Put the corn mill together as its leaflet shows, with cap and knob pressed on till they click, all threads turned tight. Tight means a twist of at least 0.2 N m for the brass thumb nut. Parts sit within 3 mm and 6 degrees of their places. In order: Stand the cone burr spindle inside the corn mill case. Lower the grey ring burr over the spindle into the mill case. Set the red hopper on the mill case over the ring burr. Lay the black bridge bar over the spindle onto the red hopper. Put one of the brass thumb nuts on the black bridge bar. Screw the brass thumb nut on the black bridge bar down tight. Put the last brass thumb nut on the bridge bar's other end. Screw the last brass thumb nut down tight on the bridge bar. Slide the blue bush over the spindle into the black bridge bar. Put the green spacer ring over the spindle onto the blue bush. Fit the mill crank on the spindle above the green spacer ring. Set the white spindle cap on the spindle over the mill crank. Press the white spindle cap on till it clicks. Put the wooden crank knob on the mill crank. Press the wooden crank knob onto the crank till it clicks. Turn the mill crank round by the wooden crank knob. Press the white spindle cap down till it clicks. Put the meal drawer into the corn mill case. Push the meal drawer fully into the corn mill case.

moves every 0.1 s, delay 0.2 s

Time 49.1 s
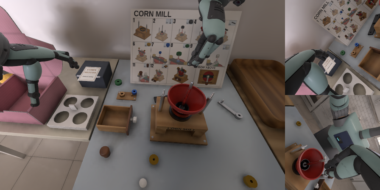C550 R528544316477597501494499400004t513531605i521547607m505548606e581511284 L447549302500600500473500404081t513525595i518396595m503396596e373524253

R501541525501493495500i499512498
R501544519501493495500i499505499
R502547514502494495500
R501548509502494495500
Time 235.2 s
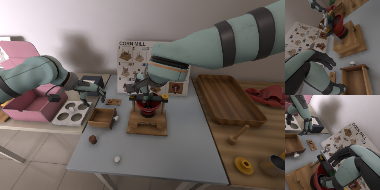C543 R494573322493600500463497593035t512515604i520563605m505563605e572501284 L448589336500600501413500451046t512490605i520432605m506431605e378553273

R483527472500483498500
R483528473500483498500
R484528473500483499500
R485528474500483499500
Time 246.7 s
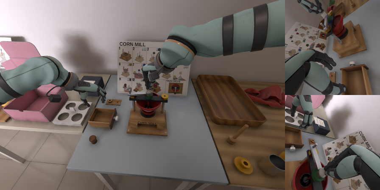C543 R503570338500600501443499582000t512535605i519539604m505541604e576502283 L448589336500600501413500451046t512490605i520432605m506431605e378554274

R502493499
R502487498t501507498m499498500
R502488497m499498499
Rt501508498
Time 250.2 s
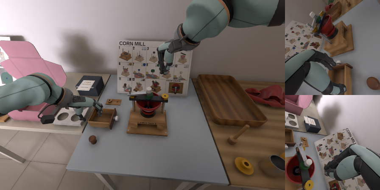C543 R518548335500600500453500589000t512534605i520540605m505542605e588495270 L446599319500600500415500447046t512490605i520432605m506432605e370552261

R524481497500505499500t500504499m500499499 L498519481499498500500
R513490498t500503499i500502500 L499511490
R504496499
hold
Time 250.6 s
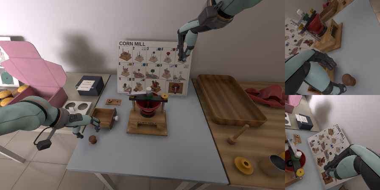C543 R528539334500600500459500591000t512534605i520540605m505542605e593494264 L444607310500600500417500444046t512490605i520432605m506432605e367552255

hold
L501506499
L501514499
L500517499
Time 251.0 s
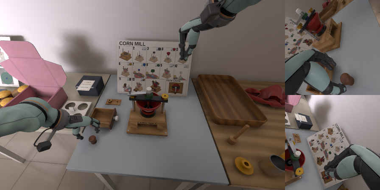C543 R528539334500600500459500591000t512534605i520540605m505542605e593494264 L445608310500600500417500444046t512490605i520432605m506432605e367553255

L500517500
L501512500501499500500
L501506499
L501502498500500500500
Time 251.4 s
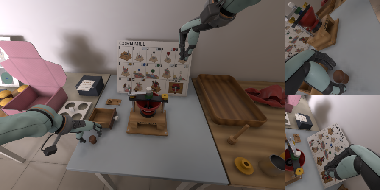C543 R528539334500600500459500591000t512534605i520540605m505542605e593494264 L445616311500600500417500444046t512490605i520432605m506432605e368558255

hold
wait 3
Lt500499500i500501500m500502500
Rt500504498 Lt500495500i500505500m500505500
Lm500505500
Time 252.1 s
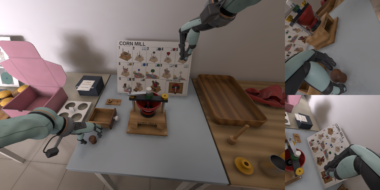C543 R528539334500600500459500591000t512534605i520540605m505542605e593494264 L445617310500600500417500444045t512490605i520432605m506432605e368559255

Ri500501500 Lt500495500i500505500m500505500
Rt501505499m500498499 Lt500496500i500505500m500505500
Ri501500500 Lt500496500i500505500m500505500
Ri501500500 Lt500496500i500504500m500506500
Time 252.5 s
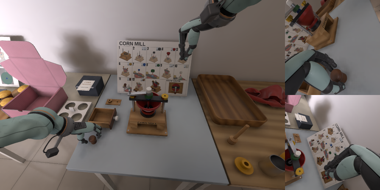C543 R528539334500600500459500591000t512534604i519540605m506542605e593494264 L445617310500600500417500444034t512485605i520437605m506438605e368559255

Ri501501500 Lt500495500i500504500m500506500
Rt500504499m499499500 Lt500495500i500504500m500506500
Rt500503499 Lt500500499i500504500m500501499
Li500505500m500500499
Ri500502500m500499499 Lt500497499i499500500m500503499
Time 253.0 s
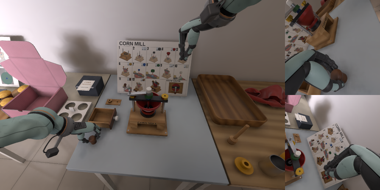C543 R528539334500600500459500591000t512535605i520540605m505542605e593494264 L445617310500600500417500444025t513481605i520443605m506444606e368559255

Lt501488498i499502499m500506498
Lt502482497i499504499m499508498
Rt500504498i500501500m500498499 L500498499i499506498
L502490500m499508497
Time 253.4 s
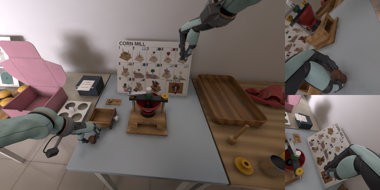C543 R528539334500600500459500591000t512534605i520540605m505542605e593494264 L445617310500600500417500444024t513481604i520444605m506445605e368559255

Rt501505498 L505478502t500486496i499507498m500509496
L512466507
L520458512t500485496m500509497
L525456516
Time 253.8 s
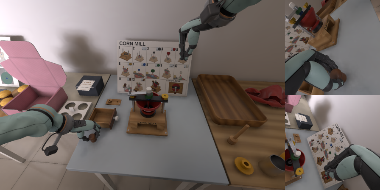C543 R528539334500600500459500591000t512534604i520540605m505541605e593494264 L446611311500600500417500444022t513479605i520444605m505445605e369555257

L528456517t500484496
L528456517i499507498
L528456518m500510496
L529457518t501483495
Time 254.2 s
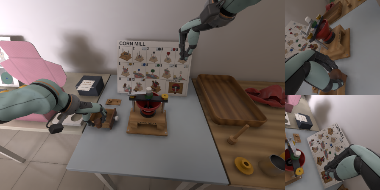C543 R528539334500600500459500591000t512534604i520540605m505541605e593493264 L457592319500600500417500444022t513479604i520444605m505445605e376552270

L530458518
L530459519i499508498
Ri501501500 L531460519t501482495m499511496
L531465518t501481495
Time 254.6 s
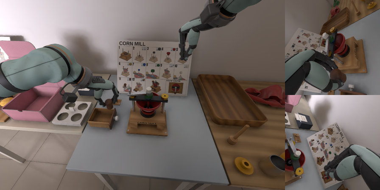C543 R528539334500600500459500591000t512534604i520540605m505541605e593493264 L470573327500600499417500444022t512479604i520445605m505445605e388544284

L529472518
L520488513
L510504506
L503509501
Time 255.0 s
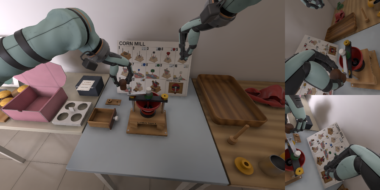C543 R528539334500600500459500591000t512534604i520539605m505541605e593493263 L482560336500600499417499444021t512479605i520445605m504445605e401539293

hold
L499500499501500500500
hold
hold
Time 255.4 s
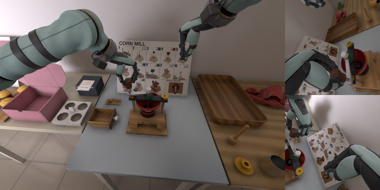C543 R528539334500600500459500591000t512534604i520539605m505541605e593493263 L484563337500600500417500444021t512479605i520445605m504445605e402540293

Ri500502500 L501499498
L501500498
L500502498
Rt500505498 L500505498
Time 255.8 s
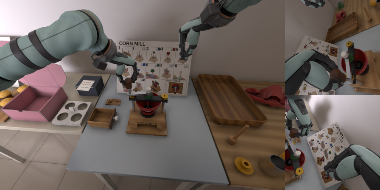C543 R528539334500600500459500591000t512534604i520539605m505541605e593493263 L484563337500600500417500444021t512479605i520445605m504445605e402540293

L500507498
L500507498
L500508499
L500509499
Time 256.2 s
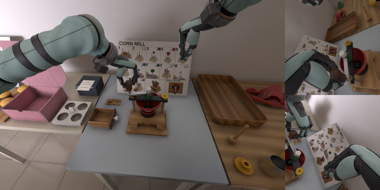C543 R528539334500600500459500591000t512535604i520540605m505541605e593493263 L484566336500600500417500444021t512479605i520445605m504445605e401542293

L500506501
L500501503
Rt500504499 L500499504
L500499504
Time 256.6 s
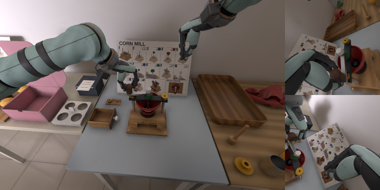C543 R528539334500600500459500591000t512535604i520540605m505541605e593493263 L484570337500600500417500444021t512479605i520445605m504445605e401544293

L500500502t500482494m501511495
L500502500
L500502499
hold
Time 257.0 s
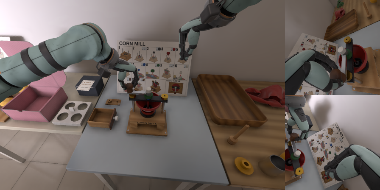C543 R528539334500600500459500591000t512534604i520540605m505541605e593493263 L484570339500600500417500444021t512479604i520445605m505445605e402545293

hold
Lt501485496i499507498m499510496
Lt500493498i500503499m499505498
Lt500500499i500499500m500500501
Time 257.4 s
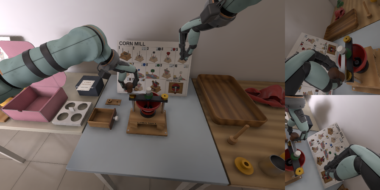C543 R528539334500600500459500591000t512534604i520540605m505541605e593493263 L484571339500600500417500444017t512476604i520447605m506447605e402545293

Lt500501500m500499500
Lt500501500i500498500m501498500
Lt500501500i500498500m500498499
Lt500503500i500496500m500497500
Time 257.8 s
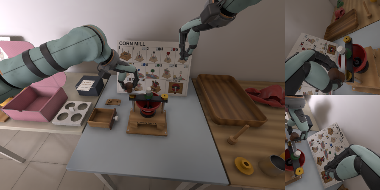C543 R528539334500600500459500591000t512534604i520540605m505541605e593493263 L484571339500600500417500444021t511479604i520446605m506445605e402545294

Lt501507500i500492500m500492500
Lm500493500
Lm499494500
Lt501502501i500497501
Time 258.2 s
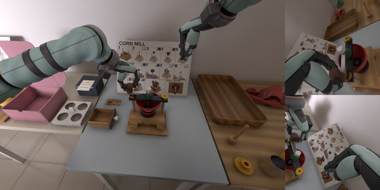C543 R528539334500600500459500591000t512534604i520540605m505541605e593493263 L484571339500600500417500444030t512483604i520440605m506440605e402545294

L500497499
L500495499
L500492499
L499489499
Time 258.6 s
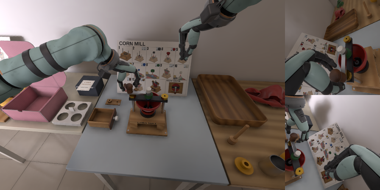C543 R528539334500600500459500591000t512534604i520540605m505541605e593493263 L484571339500600500417500444038t513486605i520436606m505436605e402545294

L499488499
L500487498
L500490498
hold
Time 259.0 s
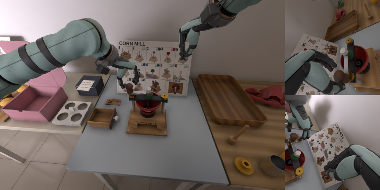C543 R528539334500600500459500591000t512534604i520540605m505541605e593493263 L484566339500600500417500444038t513486605i520436606m505436605e402542294

Ri500500499 L500498499
hold
Rm500499500 Lt500498500i500502500
Lt500494500i500506500m500504501
Lt500494500
Lt500494500i500506500m500505500
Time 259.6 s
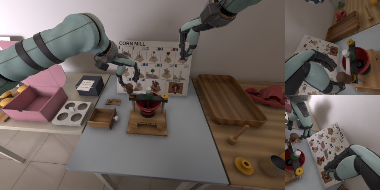C543 R528539334500600500459500591000t511534604i520539604m505542605e593493263 L484565339500600500417500444036t513485605i520437606m505436605e402542294

Lt500495500i500506500m500506500
Lt500495500i500506500m500506500
Lt500495500i500507500m500505500
Lt500495500i500507500m500506500
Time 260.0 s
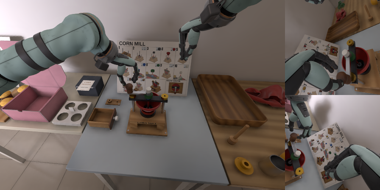C543 R528539334500600500459500591000t511534604i520539604m505542605e593493263 L484565339500600500417500444023t513478605i520444606m505442606e402542294

Lt500495500i500507500m500506500
Lt500495500i500507500m500506500
Lt500495500i500507500m500506500
Lt500495499i500506499m500506499
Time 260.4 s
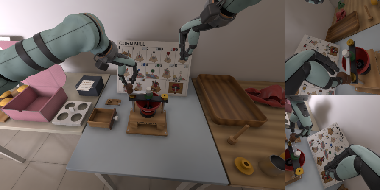C543 R528539334500600500459500591000t511534604i520539604m505542605e593493263 L484565339500600500417500444010t513473605i520452606m505449606e402542294

Ri501501500 Lt500494499m500506499
L500500499t500495500m500505500
L500504499m500503500
Ri500502500 L500507499t500498500m501500500
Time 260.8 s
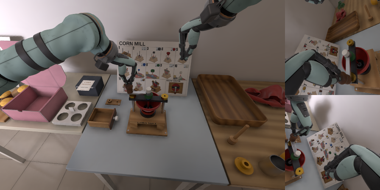C543 R528539334500600500459500591000t511534604i520539604m505542605e593493263 L484565339500600500417500444000t513467604i520458605m505456605e402542294

Rt500503498 L500507499t500495498i499503499m500503498
L500507499t501490496i498505498m499505497
Rt500504498 L500509499499500500500t502485494i498507497m499507497
L500510500
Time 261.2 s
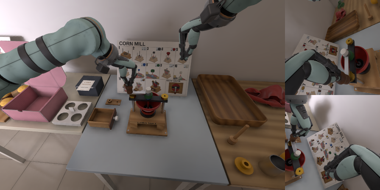C543 R528539334500600500459500591000t511534604i520539604m505542605e593494264 L484567339500600501417500444000t512467605i520459605m506458605e402543294

hold
Li498505498
hold
Rt501504499
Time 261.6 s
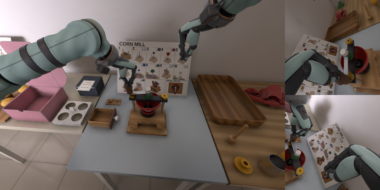C543 R528539335500600500459500591000t511534604i519539604m505542605e593494265 L484568340501600500417500444000t512465604i520460605m505460604e402544295

hold
Rm500498499 L500511501
L500512501
hold
